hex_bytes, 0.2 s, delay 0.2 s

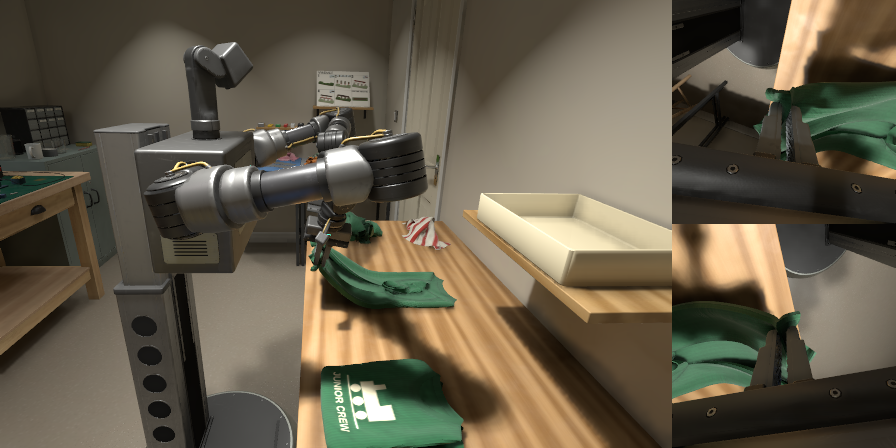R -32 424 879, -20 95 25, -98 -20 -4, 8. L -38 421 1032, -19 95 -26, 98 21 5, 7. Base. Camera 566, 1 34 94, 100 -2 0

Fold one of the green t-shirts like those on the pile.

7BA84D6E3796801821EF07B67B76E786B7FE7E3F65800800800
